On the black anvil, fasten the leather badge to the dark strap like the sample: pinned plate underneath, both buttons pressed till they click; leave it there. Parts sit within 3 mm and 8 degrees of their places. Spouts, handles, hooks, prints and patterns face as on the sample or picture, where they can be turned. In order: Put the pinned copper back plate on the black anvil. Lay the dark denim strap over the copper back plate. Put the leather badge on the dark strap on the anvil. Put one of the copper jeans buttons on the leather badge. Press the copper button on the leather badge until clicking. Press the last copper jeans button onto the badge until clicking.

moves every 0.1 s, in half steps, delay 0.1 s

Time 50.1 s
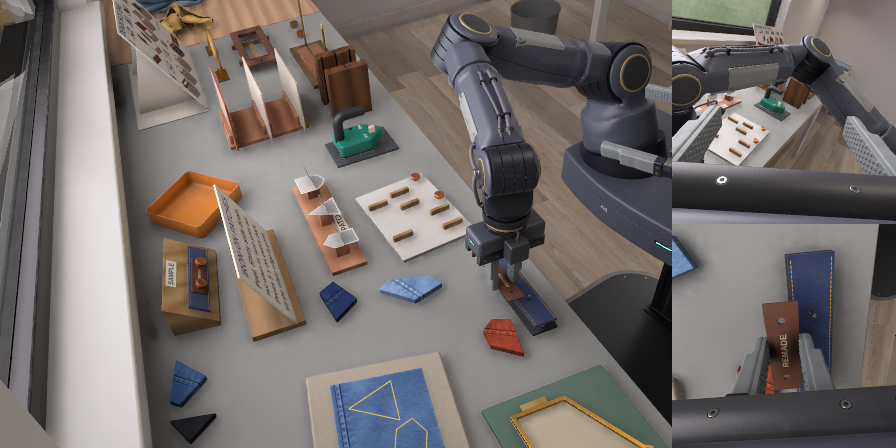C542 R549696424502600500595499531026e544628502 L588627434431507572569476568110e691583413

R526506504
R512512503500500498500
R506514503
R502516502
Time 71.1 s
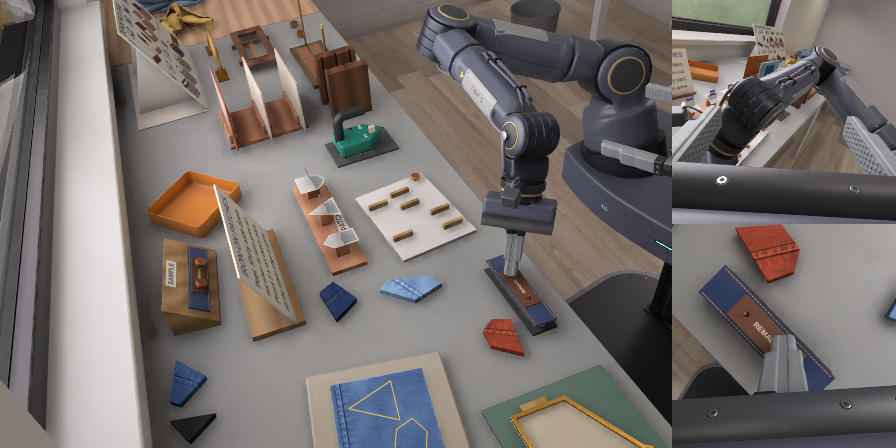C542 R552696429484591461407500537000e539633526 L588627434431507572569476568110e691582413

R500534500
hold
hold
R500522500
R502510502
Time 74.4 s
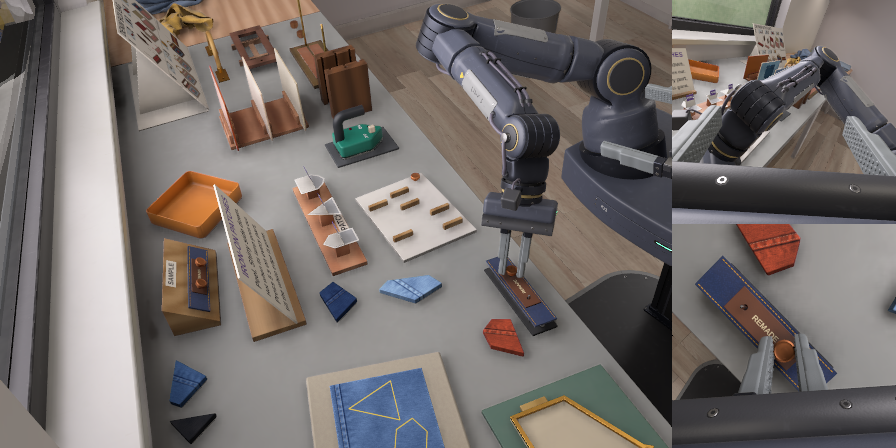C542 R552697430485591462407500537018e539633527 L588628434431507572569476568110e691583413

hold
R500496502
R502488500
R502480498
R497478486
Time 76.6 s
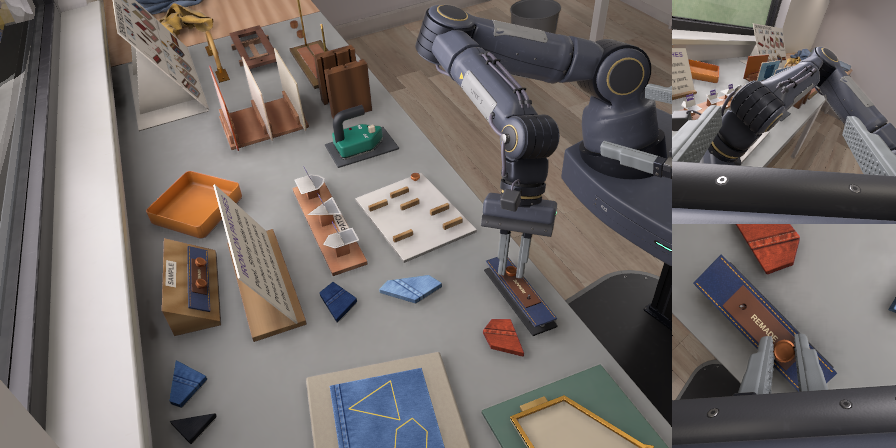C542 R552698430485591462407500538018e539634527 L588627434431507572569476568110e691583413

R500520498
R500524498
R500526498
hold
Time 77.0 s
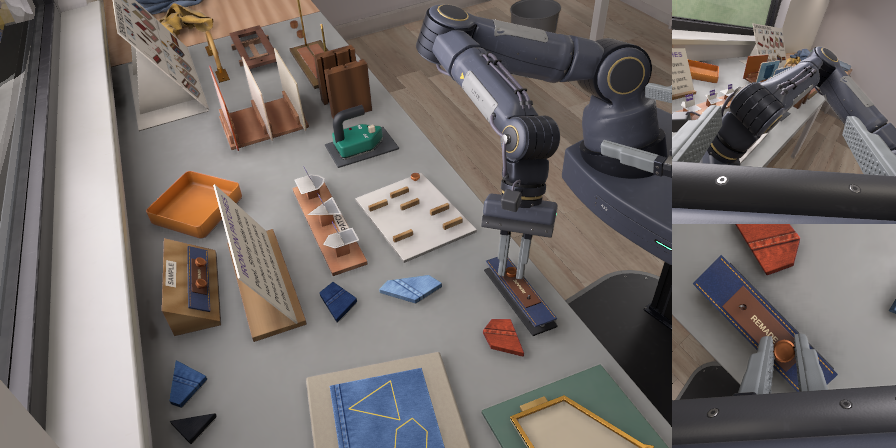C542 R552698430484591462407500537018e539633526 L588627434431507572569476568110e691582413

hold
R500512500
R502500502
R502496502
R502494502e498504500
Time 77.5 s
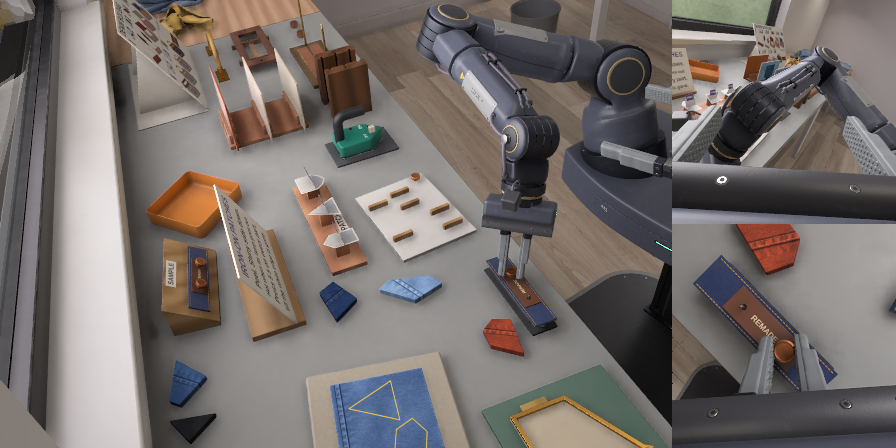C542 R552698430485591462407500538018e539633527 L588628434431507572569476568110e691583413

hold
hold
hold
R500490502
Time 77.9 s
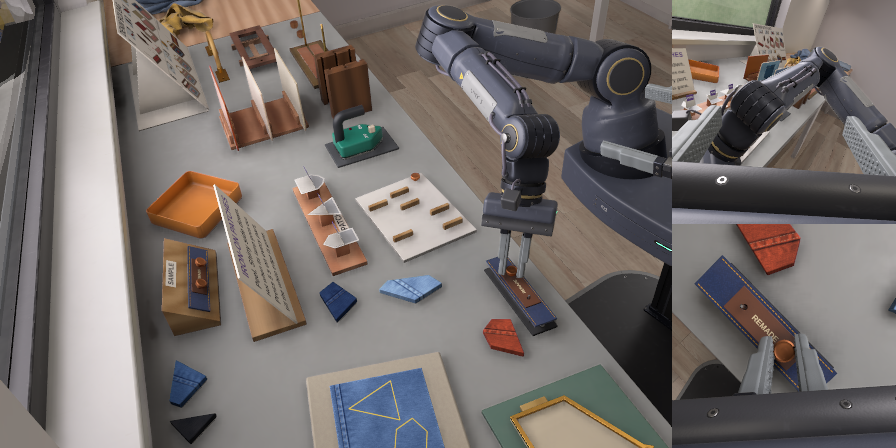C542 R552698430485591462407500537018e539634527 L588627434431507572569476568110e691583413

R500482502
R500480502
R502486502
R502498500
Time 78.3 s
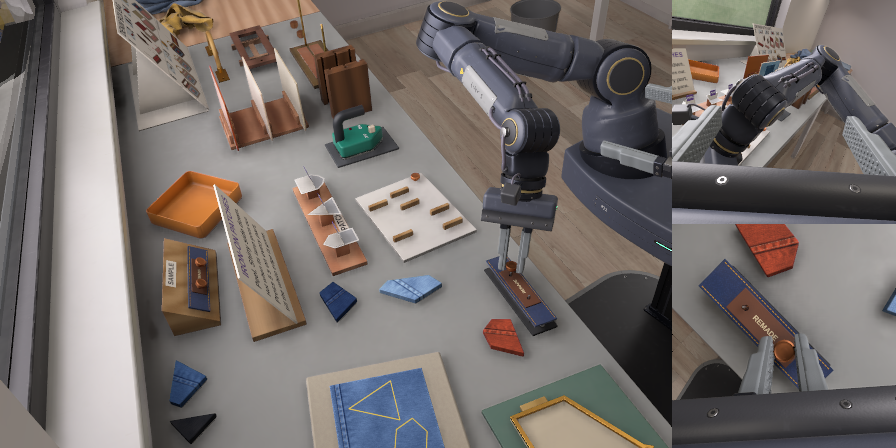C542 R552695430485591463407500538018e540632527 L588627434431507572569476568110e691582413

R502510500
R502516502
R500516502
R500516502
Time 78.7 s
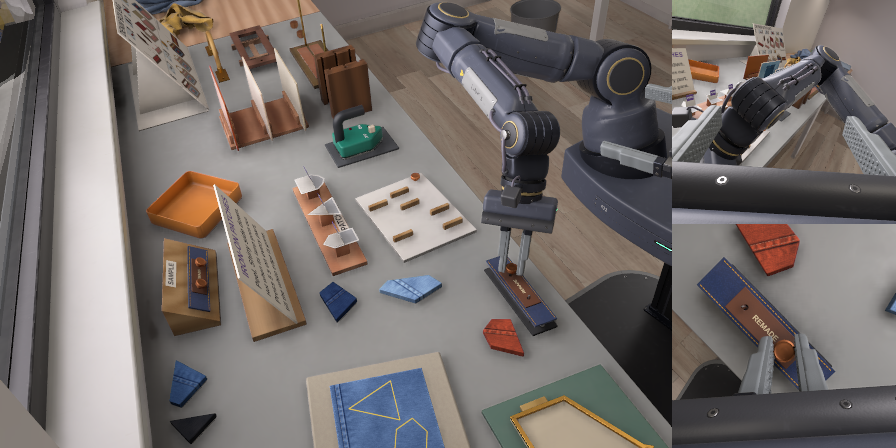C542 R552697430485591462407500537018e540632527 L588627434431507572569476568110e691582413

R500516500
R500514500
R500520500
R500526500
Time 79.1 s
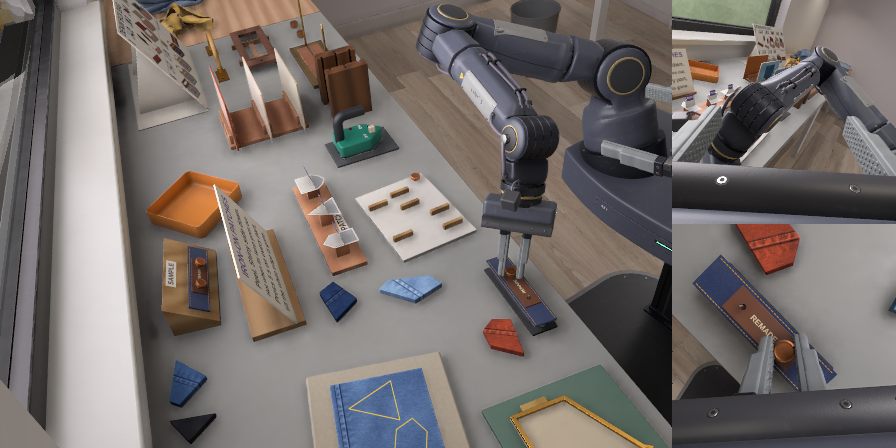C542 R552698430484591462407500537018e539633527 L588627434431507572569476568110e691582413

R498532500
R498536500e493526491
R498540500
R498542500
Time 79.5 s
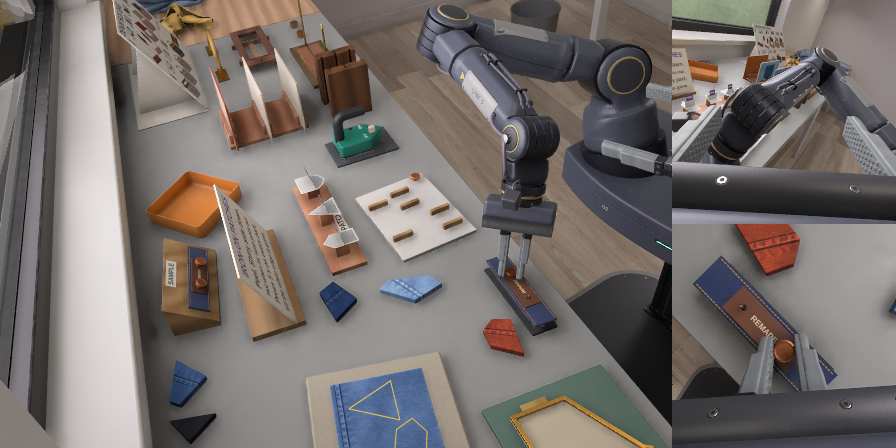C542 R552699430484591461407500537018e539634527 L588627434431507572569476568110e691582413

hold
hold
R500526500
R500512502
R502504502
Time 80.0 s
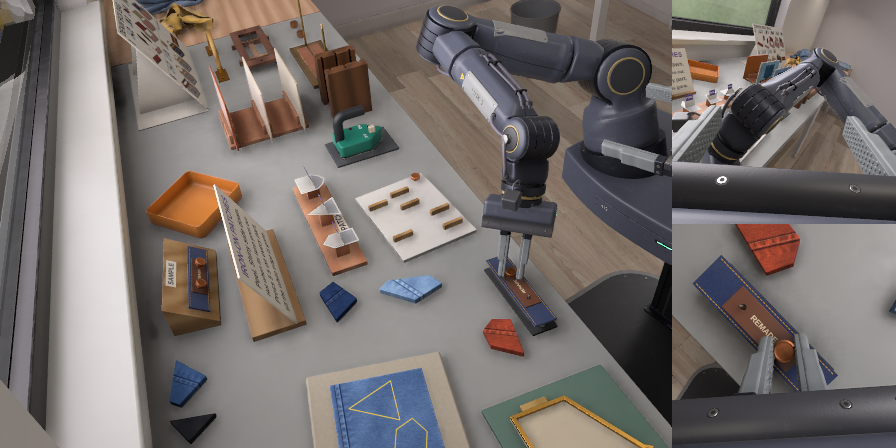C542 R552699430484591461407500537018e539634527 L588628434431507572569476568110e691583413

R502498502
R502496502
R502494502
hold
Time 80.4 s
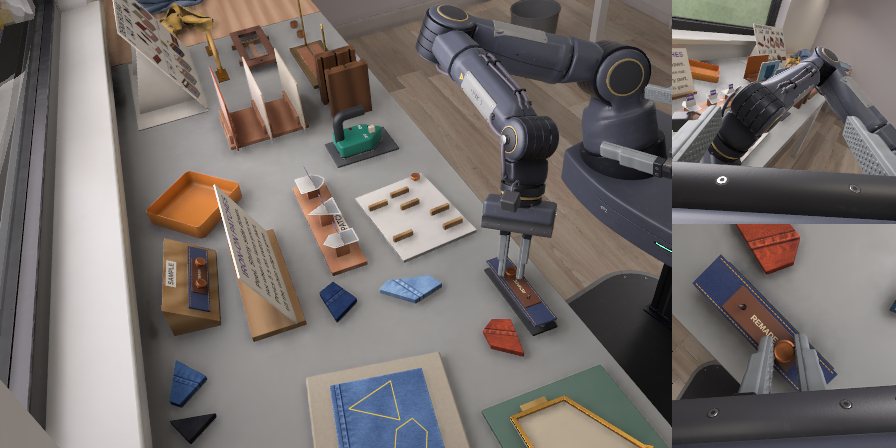C542 R552698430485591462407500538018e539633527 L588628434431507572569476568110e691583413

hold
hold
R500500502
R500504502500500500510
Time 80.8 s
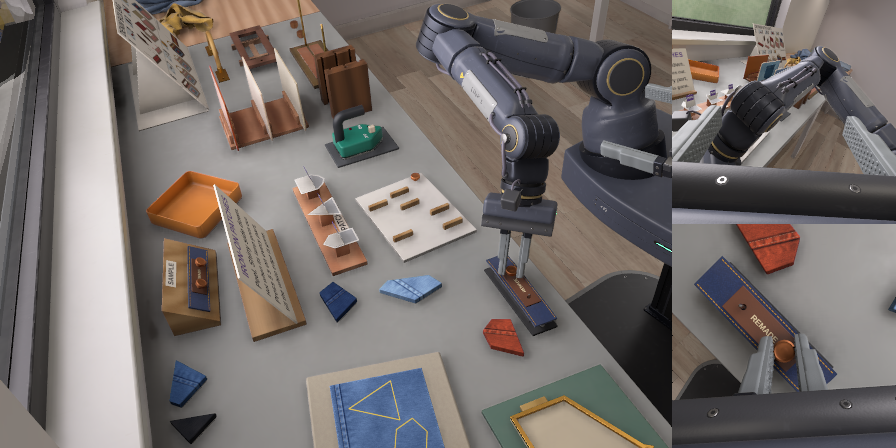C542 R552698430485591463407500538018e540633527 L588627434431507572569476568110e692583413

R502504500500500500509
hold
hold
R500496502
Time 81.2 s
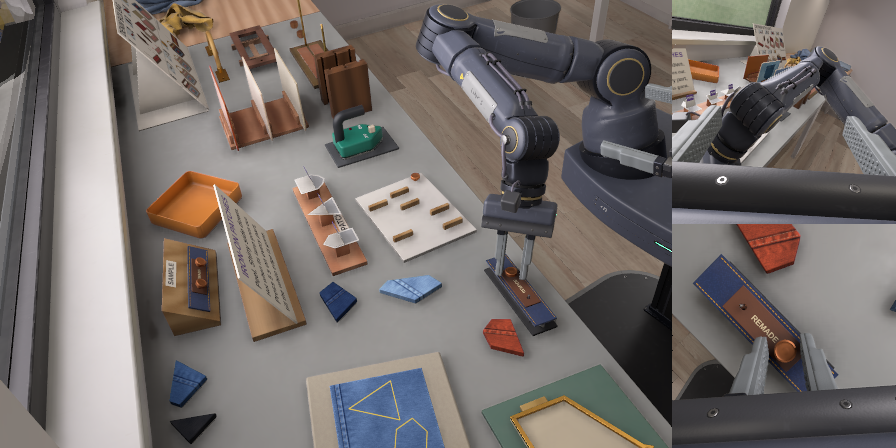C542 R552698430485591463407500538028e539633526 L588627434431507572569476568110e692583413

R500482502
R499464506e505488510
R490456527500504500500e509482533
R479458554500510500500e515478559
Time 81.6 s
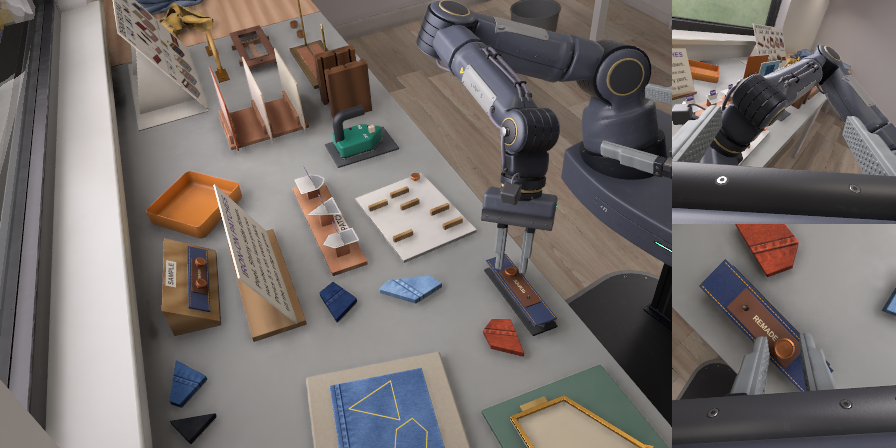C542 R552694431485591463407500538027e540632527 L588627434431507572569476568110e691583413

R469468579500516500500e523474582
R462480596500522500503e530476596
R459488604500526500500e537480601
R459494604500528500500e543484599
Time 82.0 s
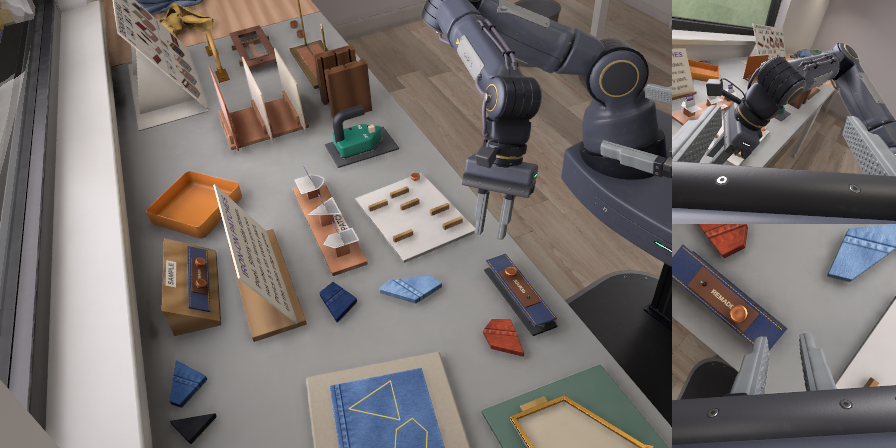C542 R545688448480591465413500549027e545627543 L588627434432507573569476568110e691583413

R457500606500528500500e550486594
R459502604500526500500e554490588
R457504606500526502500e560492585
R459506604500526502500e559498575
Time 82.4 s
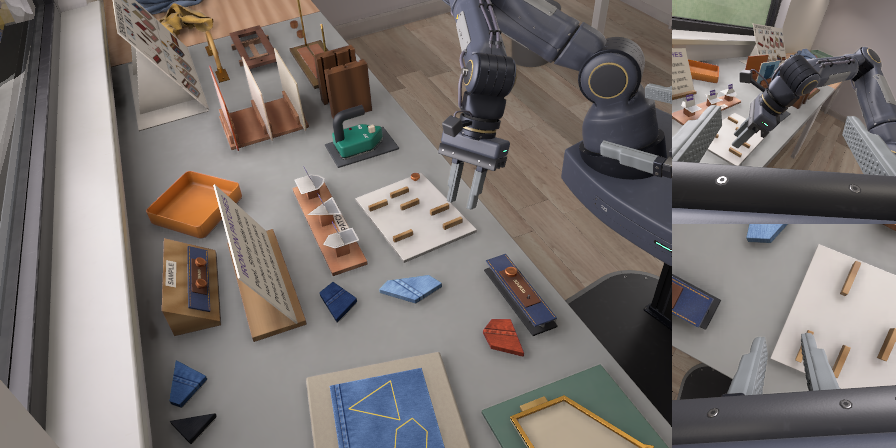C542 R536688469474591469424500565030e555624563 L588627434432507573569476568110e691583413

R459510604500528500500
R459512604500528500500
R459514602500526500500
R461516602502526500500e555510552
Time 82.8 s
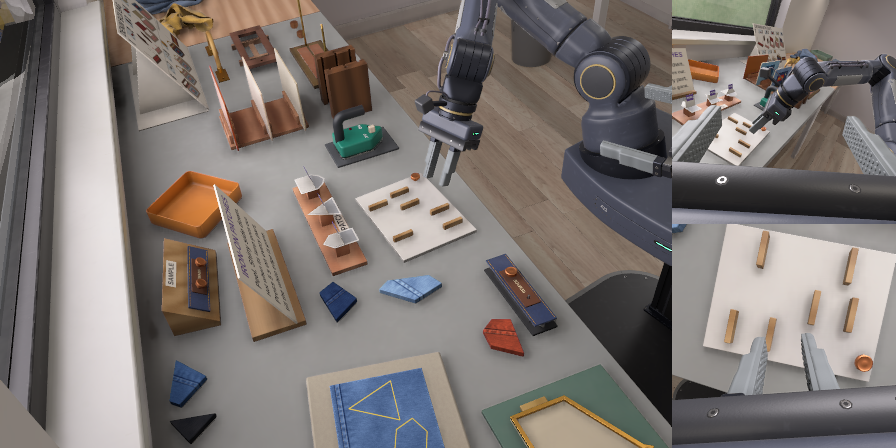C542 R527690491468591474438501579030e568623578 L588627434432507573569476568110e691583413

R465518587500520502500
R472520573500514502500
R482518548500508500500
R490516529502504500500
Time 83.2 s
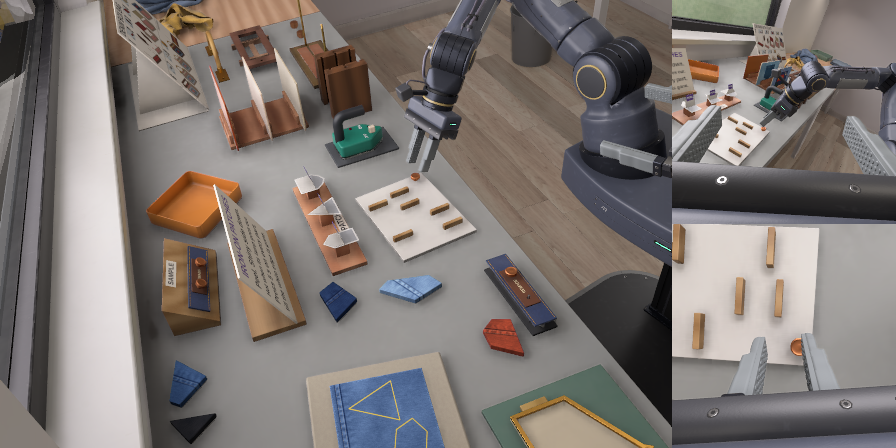C542 R520694508464591478449500586030e578626587 L588627434431507573569476568110e691583413

R497510510
hold
R502498500
hold
R502502500
